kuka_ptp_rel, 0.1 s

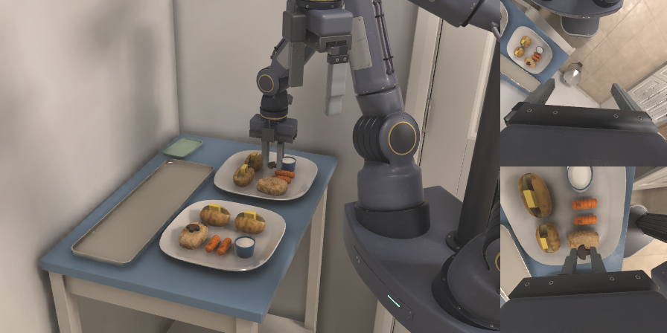R joints -2 8 -63 124 -6 36 -105, 211 -462 89, 0 0 -100, -77 64 1, 25. L joints -45 20 -4 58 -15 114 37, 373 61 482, 0 0 -100, 0 100 0, 110. Torso joints 551. Base. Camera 727 761 766, -31 -83 -46, -94 34 1

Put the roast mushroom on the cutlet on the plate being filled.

R: PTP_REL {A1 3.02, A2 2.33, A3 1.88, A4 0.26, A5 3.45, A6 -1.91, A7 -3.12}
R: GRIP(23.5)
L: PTP_REL {A1 0.03, A2 0.06, A3 -0.01, A4 -0.07, A5 0.00, A6 0.02, A7 -0.03}
